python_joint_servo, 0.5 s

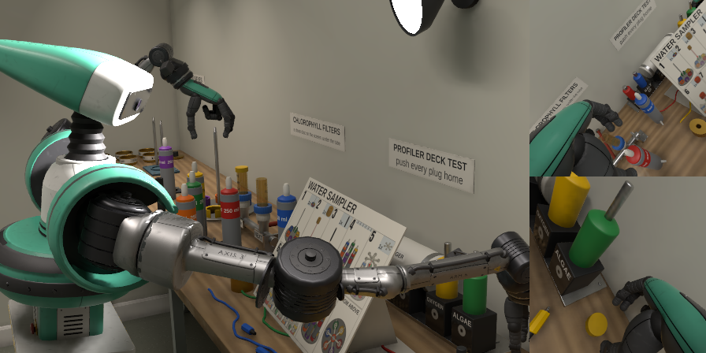R joints 77 40 -54 37 86 -63 -44, 681 -400 59, 1 -1 -100, 87 50 0, 52, tips 15 13 124, 24 80 125, 6 81 125, -10 40 66, -22 39 60. L joints 135 89 -87 114 103 -90 9, 395 355 354, 1 0 -100, -94 34 -1, 62, tips 16 -8 124, 24 -86 126, 6 -86 126, -10 -40 66, -21 -39 60. Torso joints 253. Base. Camera -124 -1181 623, 38 89 -23, 91 -40 -4
right.servo_j([1.348, 0.695, -0.934, 0.645, 1.502, -1.095, -0.761])
right.gripper.move(0.052)
right.move_thumb(0.015, 0.013, 0.124)
right.move_index(0.024, 0.080, 0.125)
right.move_middle(0.006, 0.081, 0.125)
right.move_ring(-0.010, 0.040, 0.066)
right.move_little(-0.022, 0.039, 0.060)
left.servo_j([2.354, 1.561, -1.516, 1.984, 1.801, -1.577, 0.152])
left.gripper.move(0.062)
left.move_thumb(0.016, -0.008, 0.124)
left.move_index(0.024, -0.086, 0.126)
left.move_middle(0.006, -0.086, 0.126)
left.move_ring(-0.010, -0.040, 0.066)
left.move_little(-0.021, -0.039, 0.060)
torso.move(0.253)
base.move(0.000, 0.000, 0.000)

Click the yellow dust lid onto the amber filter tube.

right.servo_j([1.343, 0.688, -0.931, 0.633, 1.505, -1.091, -0.775])
right.move_little(-0.021, 0.039, 0.060)
left.move_index(0.024, -0.085, 0.126)
left.move_ring(-0.010, -0.040, 0.065)
